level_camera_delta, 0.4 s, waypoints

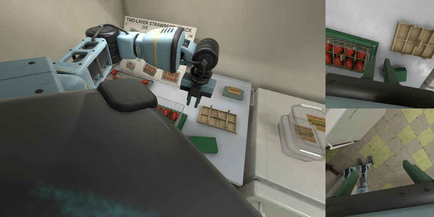R 426 326 -225, 0 100 0, 60 0 -80, 110. L 120 412 379, -2 100 2, 92 2 -39, 21. Base. Head 53 50. Camera 526, 0 76 65, 100 0 0

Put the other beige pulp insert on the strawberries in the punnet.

R500500500500500500500 L634540501499497497500
